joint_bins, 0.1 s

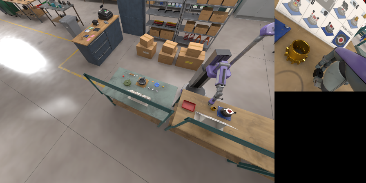R joints 9 76 18 -18 -42 30, 632 -120 40, 0 1 -100, 87 -50 0, 19, tips 14 30 121, 24 63 122, 6 65 123, -8 29 65, -17 31 57. Torso joints 711. Base. Camera 1361 -1116 1626, -45 -16 -88, -17 98 -9

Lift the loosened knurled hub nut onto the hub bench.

128 126 129 127 130 129 13 128 128 128 128 128 128 128 128 128 128 128 128 128 128 128 128 128 128 128
